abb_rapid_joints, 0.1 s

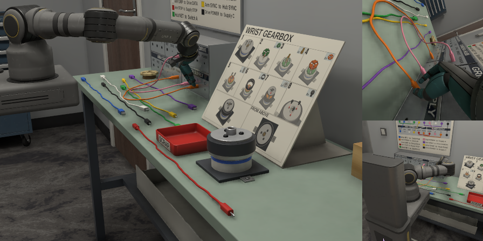R joints 55 89 79 82 -55 49 -84, 581 16 851, 35 -1 -94, 2 100 0, 9, tips 13 24 104, 13 53 105, 6 38 54. Torso joints 567. Base. Camera -57 -1496 1224, 35 89 -30, 93 -38 -4
MoveAbsJ [55.2,88.7,78.8,82.1,-54.9,48.7,-84.0], vmax, fine, tool0;
g_MoveTo 8.8;
Set_thumb [13.0,24.2,104.1];
Set_index [12.9,53.1,105.5];
Set_middle [5.6,38.0,53.5];
Set_torso [567.5];
Set_base [0.0,0.0,0.0];

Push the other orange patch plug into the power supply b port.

MoveAbsJ [61.9,85.5,81.1,92.4,-56.2,48.7,-79.2], vmax, fine, tool0;
g_MoveTo 15.2;
Set_thumb [13.1,20.7,104.1];
Set_index [13.1,59.6,105.1];
Set_middle [5.6,37.1,58.1];
Set_torso [569.3];
